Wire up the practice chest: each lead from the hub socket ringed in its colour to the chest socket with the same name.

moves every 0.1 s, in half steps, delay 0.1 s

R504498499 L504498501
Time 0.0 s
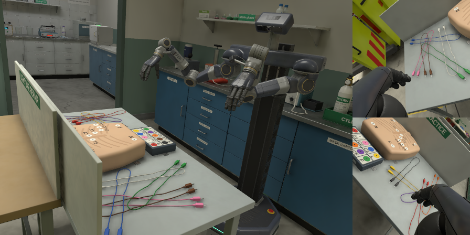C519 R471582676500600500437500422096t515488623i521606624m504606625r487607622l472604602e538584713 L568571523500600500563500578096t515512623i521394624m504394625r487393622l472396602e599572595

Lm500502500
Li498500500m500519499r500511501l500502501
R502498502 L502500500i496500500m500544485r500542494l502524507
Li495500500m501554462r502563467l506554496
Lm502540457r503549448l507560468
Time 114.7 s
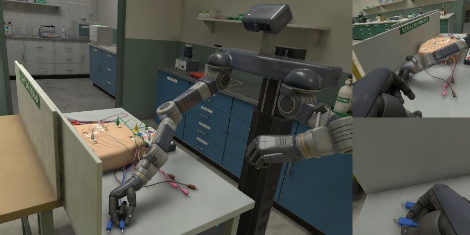C519 R472642422514570430402500481003t516534625i516559626m507544574r490540566l479539559e502593539 L562581419487585551597521491011t515472625i515435626m507457574r490459566l479461560e653572427

Rt501522491i503479491m500500497r500500497
Rt501517493i503484493m500500497r500500497l501500497
Rt500513495i502487495m500500497r500500497
Rt500511496i502489496m500500497r500500497l501501497
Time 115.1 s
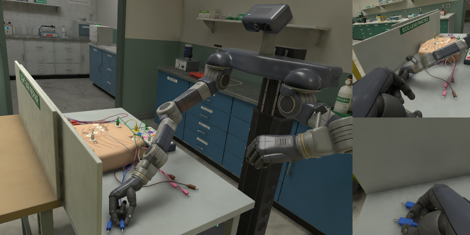C519 R472643422514570430402500481001t516535624i516558625m507544570r490540562l479539556e502593539 L562581419487585551597521491011t515472625i515435626m507457574r490459566l479461560e653572427

Rt500509497i502491497m500500497r500500497
R500498502t500510497m500500497r500500497l500500498
R501494504m500500497r500501497l500500498
R500476510m500500497l500500498
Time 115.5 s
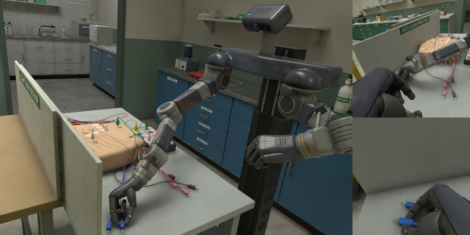C519 R472642422514571431402500481001t516535624i517558625m507544567r490540559l479540553e502593540 L562581419487585551597521491011t515472625i515435626m507457574r490459566l479461560e653572427

R497454519e477486521
R496430531502500500500t501510497m500500497r499501498l500501499e465476531
R494414544508498500500e460468536
R494402554519494505500t501511497i501489496m500501498r500501499l500501499e456452535
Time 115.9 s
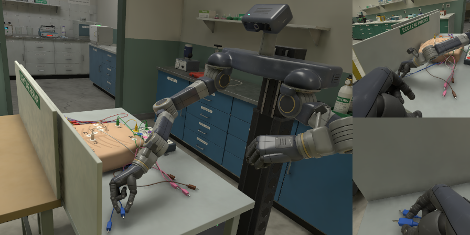C519 R471629428514572432402501480001t516535624i517558625m507544563r490542557l479541552e495589547 L562581419487585551597521491011t515472625i515435626m507457574r490459566l479461560e653572427

R497396562530488507500t502514496i502487495r500502499l500501499e455434529
R499398569536486507500t502516495i502485494e458424528
R500404575538486509500t503519493i503482492e466424525
R500418587539484511500t502521492i503480491e471430530
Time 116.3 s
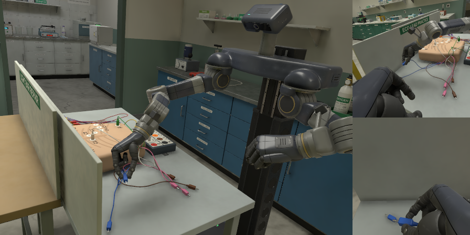C519 R470610441514585450404500474001t516535624i516558625m507545562r490543556l478542551e488578552 L562581419487585551597521491011t515472625i515435626m507457574r490459566l479461560e653572427

R500434600537484513500t503523491i504478490e474440546
R499450612535486512500t503523490e478450555
R498462618533488512500e482458565
R499472622531488513500e487466570
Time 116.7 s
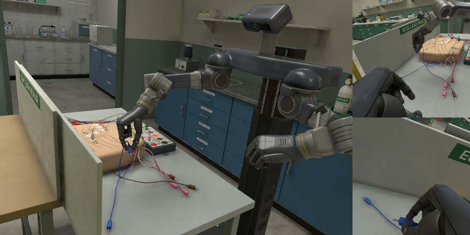C519 R470598464509596475407500464001t516536624i516558625m507545562r490543556l478542551e482565562 L562581419487585551597521491011t515472625i515435626m507457574r490459566l479461560e653572427

R501480624530490511500e491468573
R501486626528490509500e497474580
R499490626526490509500e503480589
R498494629525490512500e510482594
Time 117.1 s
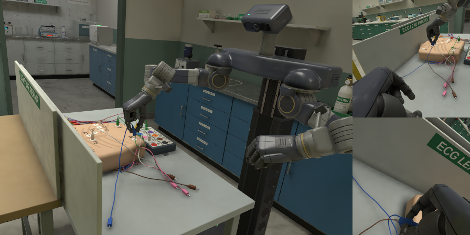C519 R470594495501600499410500456000t516536624i516558625m507545562r490543556l478542551e481558584 L562581419487585551597521491011t515472625i515435626m507457574r490459566l479461560e653572427

R500498628523490512500e516484597
R500500628523492512500e524488597
R500500628525492512500e533490598
R501504626525490514500e543486598
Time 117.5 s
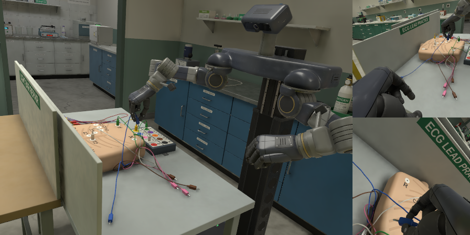C519 R469594523491598516413500450000t516536624i516558625m507545562r490543556l478542551e486555606 L562581419487585551597521491011t515472625i515435626m507457574r490459566l479461560e653572427

R503506624527490515500t502519493i504481492e551482596
R503508622528488517500t502517494i503483493e562484590
R502512618530488519500t502514495i502486494e568490589
R501520616533488522500t502512496i500488495e574490578
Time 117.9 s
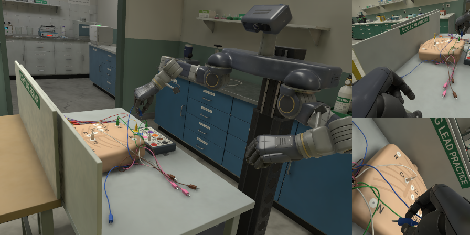C519 R469595551476591535418500443001t516535624i516558625m507545562r490543556l478542551e500552627 L562581419487585551597521491011t515472625i515435626m507457574r490459566l479461560e653572427

R504532607535486526500t501509497i501491497e577490573
R505558593535486526500e565504553
R503580573529488525500e550524539
R503590546517492515500t501510497i501489496e533540522 Le498500498
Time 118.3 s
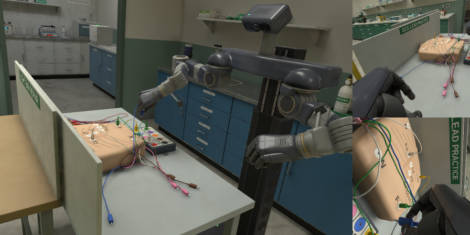C519 R469607572456573552424500435002t516535624i516559625m507545562r490543556l478542551e515553640 L562581419487585551597521491011t515472625i515435626m507457574r490459566l479461560e653572427

R503586526505496505500t501509498i501490497e520546510
R503570514t502512496i502488495
R503552506t502511496i502489496
R500528502t501509497i501491497
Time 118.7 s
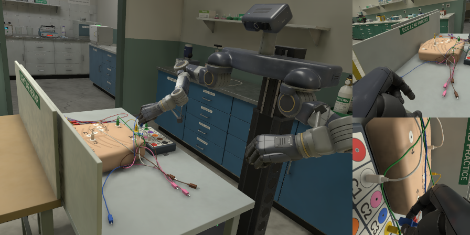C519 R469623575453571553425500433001t517535624i516558625m507545562r490543556l478542551e518562641 L562581419487585551597521491011t515472625i515435626m507457574r490459566l479461560e653572427

hold
hold
R502498502
hold
R500502500500500502500
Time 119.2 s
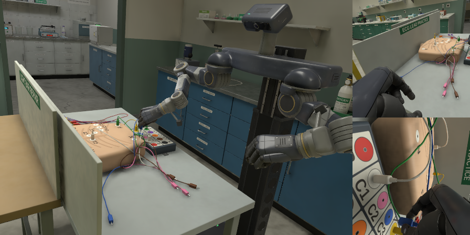C519 R469624575453571553425500433002t517535624i516558625m507545562r490543556l478542551e518563641 L562581419487585551597521491011t515472625i515435626m507457574r490459566l479461560e653572427

R498508498498500502500
R500510498
R500512500
R500512502
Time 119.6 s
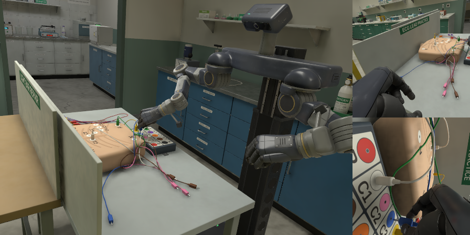C519 R469626575453571552425499433002t517535624i516558625m507545562r490543556l478542551e518565641 L562581419487585551597521491011t515472625i515435626m507457574r490459566l479461560e653572427

R500510502
R502506502
hold
hold
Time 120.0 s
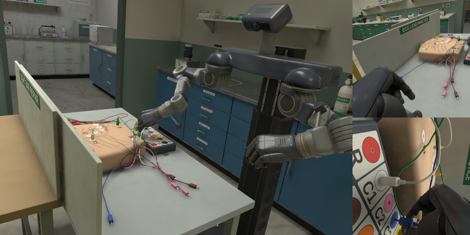C519 R469627575453571552425499433002t516535624i516558625m507545562r490543556l478542551e518566640 L562581419487585551597521491011t515472625i515435626m507457574r490459566l479461560e653572427

hold
R503506504497500505500t501510497i502489496
R503510504493500507500
R503512504493500507500t501512496i502487495
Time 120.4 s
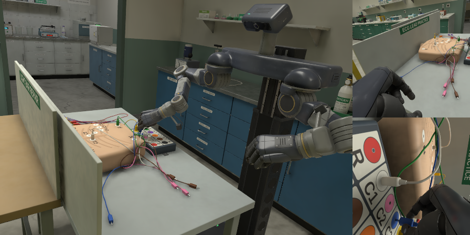C519 R469628575451571551425496433002t516535624i516558625m507545562r490543556l478542551e519567641 L562581419487585551597521491011t515472625i515435626m507457574r490459566l479461560e653572427

R503514506493500507500t502515495i502485494
R503516506493500505500t503518494i503482493
R503516506495500505500t504520493i504480492
R503518506495502505500t505522491i504477490
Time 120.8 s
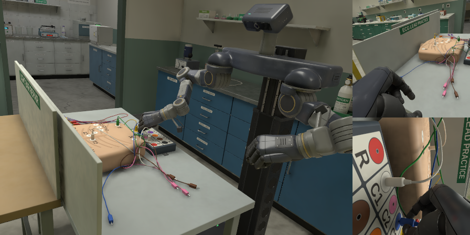C519 R469630575447570547426489434001t514536623i516558625m507545562r490543556l478542551e523570642 L562581419487585551597521491011t515472625i515435626m507457574r490459566l479461560e653572427

R503520507495502505500t504525489i504474488e509512502
R503516507495500505500e502500502
R503516507496500503500e498496500
R501514508498500500500t508524490i505473488e498496500
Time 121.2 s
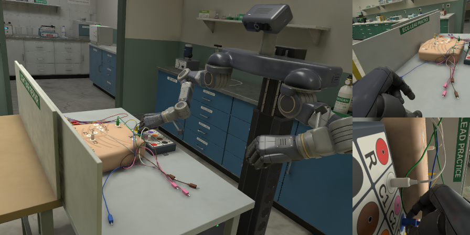C519 R470632575443569545427482434000t509539622i516559625m507545562r490543556l478542551e525572643 L562581418487585551597521491011t515472625i515435626m507457574r490459566l479461560e653572427

hold
hold
hold
R501506504i505472487
R500500502t508516494i503480491m500500502r500499502l500499501
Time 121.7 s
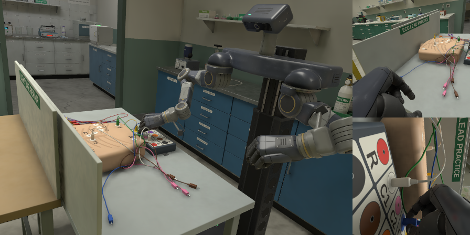C519 R470632575443569544427481434000t509539622i516559625m507545562r490543556l478542551e525571643 L562581419487585551597521491011t515472625i515435626m507457574r490459566l479461560e653572427

R500498502t507501500i501494498m500499507r500499504l501498506
R503498504t506491502i499505500m499499510r500496507l501498505
Rt506490501i499507500r500498507
Rt504491501i499506500m500500505r500499505l500500502
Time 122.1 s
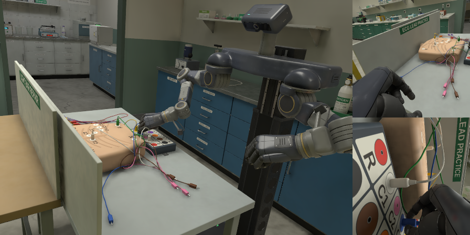C519 R470632575444570544427482434002t513535623i516561625m507544569r490541560l479540555e524571643 L562581419487585551597521491011t515472625i515435626m507457574r490459566l479461560e653572427

R500498502t501496500m500500502r500501503
Rt499500500i500501500m500500502r500500502l500500502
Ri500499500
Rl500500502
hold
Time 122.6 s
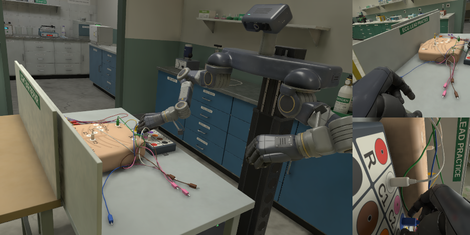C519 R470631575444570544427483434012t515528624i515565625m506544574r490540566l478539559e524571643 L562581419487585551597521491011t515472625i515435626m507457574r490459566l479461560e653572427

hold
R511480492
R519458482l501500500
R520440468495502495500
R519432452487502486500
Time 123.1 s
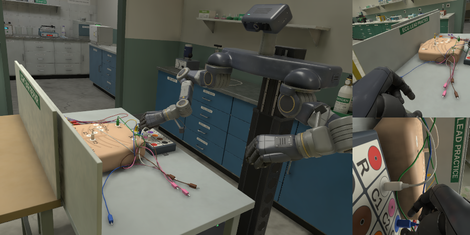C519 R472625572444570544426483435011t515528624i515565625m506544574r490540566l479539559e522571642 L562581419487585551597521491011t515472625i515435626m507457574r490459566l479461560e653572427

R510436433477502476500e452504470
R499444417469504467500e437514459
R491460400465504466500e426522441
R486474391465504468500
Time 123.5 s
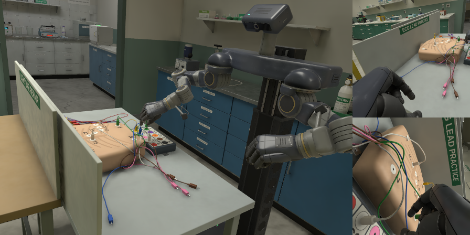C519 R474613555461587530422486439011t515528624i515565625m506544574r490540566l479539559e509573633 L562581419487585551597521491011t515472625i515435626m507457574r490459566l479461560e653572427

R483482387468504471500
R482488385471504475500e437526414
R484492383473504477500e443518411
R484494381474504480500e452518409
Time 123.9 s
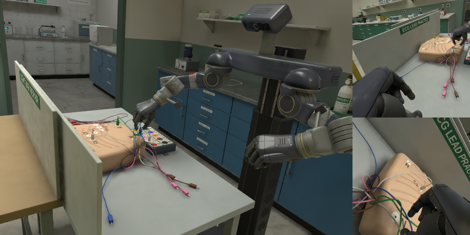C519 R471610532479597512418489444011t515528624i515565625m506544574r490540566l479539559e498578618 L562581419487585551597521491011t515472625i515435626m507457574r490459566l479461560e653572427

R484496381474504482500e462518407
R482498381476504482500e470516406
R481500379477504484500e477512409
R481502379477504484500e483510412
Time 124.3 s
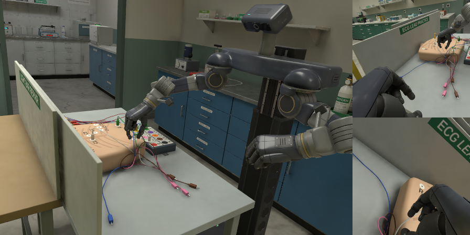C519 R467610501496600493414493449011t515528624i515565625m506544574r490540566l479539559e487582593 L562581419487585551597521491011t515472625i515435626m507457574r490459566l479461560e653572427

R482504381475504484500e492512416
R482506383473506485500e499514421
R482512385470506483500e506518424
R481518388468506482500e511520429
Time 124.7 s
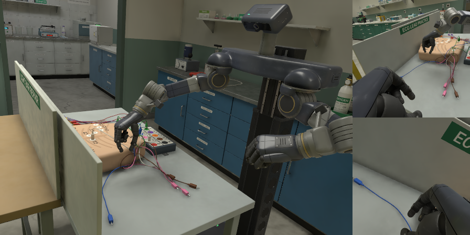C519 R464611473509596474412496453011t515528624i515565625m506544574r490540566l479539559e486584574 L562581419487585551597521491011t515472625i515435626m507457574r490459566l479461560e653572427

R482524392464508480500e518526434
R483532397462510481500e523530441
R485550407459510479500
R487564419460510481500
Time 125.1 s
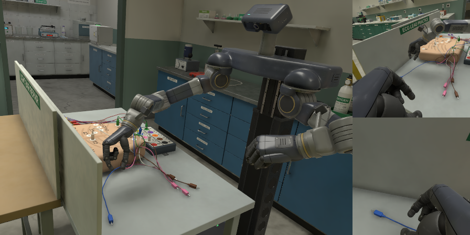C519 R461616451520586453409499458011t515528624i515565625m506544574r490540566l479539559e489588563 L562581419487585551597521491011t515472625i515435626m507457574r490459566l479461560e653572427

R492572438471508487500
R498570456485506495500
R501558471
R501544486
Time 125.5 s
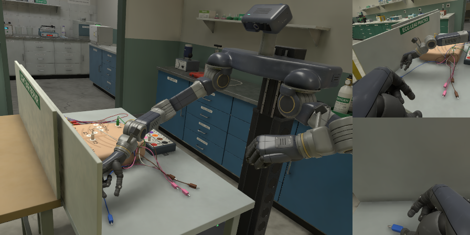C519 R460632434527571435407501463011t515528624i515565625m506544575r490540566l479539559e498596551 L562581419487585551597521491011t515472625i515435626m507457574r490459566l479461560e653572427

R501520496
R500504502
R498498502498500500500
hold
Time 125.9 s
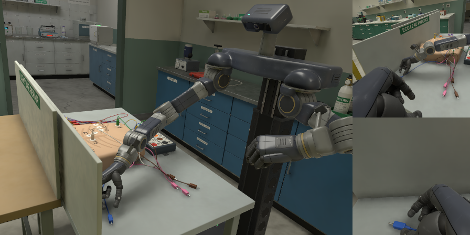C519 R460636432526571435407500464011t515528624i515565625m506544575r490540566l479539559e499597550 L562581419487585551597521491011t515472625i515435626m507457574r490459566l479461560e653572427

R501498504
hold
R502500502
R506508497
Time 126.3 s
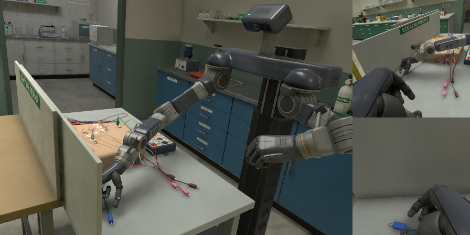C519 R460636432526571434407500464011t515528624i515565625m506544575r490540566l479539559e499597550 L562581419487585551597521491011t515472625i515435626m507457574r490459566l479461560e653572427

R506516491
R508520486e504492479
R507520484500498502500
R506516489
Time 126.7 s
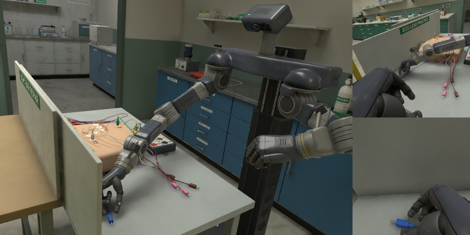C519 R461641429526571434407500463011t515528624i515565625m506544575r490540566l479539559e500596546 L562581419487585551597521491011t515472625i515435626m507457574r490459566l479461560e653572427

R505512493
R504506497
hold
hold
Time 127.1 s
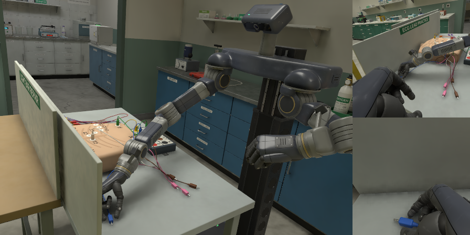C519 R462642428526571434407500463011t515529624i515565625m506544575r490540566l479539559e501596544 L562581419487585551597521491011t515472625i515435626m507457574r490459566l479461560e653572427

Rt500503500i500497500
Rt499504500i500496500
Rt499504500i500496500
Rt499504500i500495500
Rt499504500i500495500
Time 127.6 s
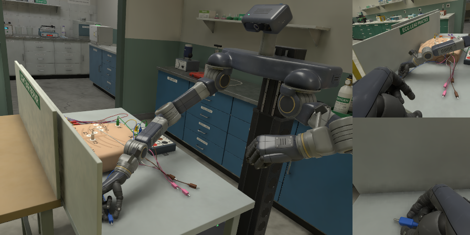C519 R462642427526571435407500463006t516532624i515561625m506544575r490540566l479539559e501596544 L562581419487585551597521491011t515472625i515435626m507457574r490459566l479461560e653572427

Rt499504500i501495500
Rt499500500i500499500
Rt500509497i502490497m500500498r500500499l500500499
Rt501519493i503481492m500500497r500500497l500500497
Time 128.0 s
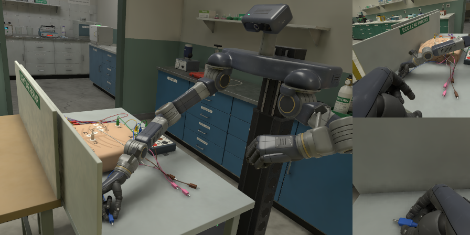C519 R462642428526571435407500463003t516534624i516558626m506544574r490540566l479539559e501596544 L562581419487585551597521491011t515472625i515435626m507457574r490459566l479461560e653572427

Rt502525489i505476488m500500497
Rm500500497r500500497l501500497
Rt500518494i503483493m500500497r500500497
Rt500511497i502489497m500500497r500500497l501501498
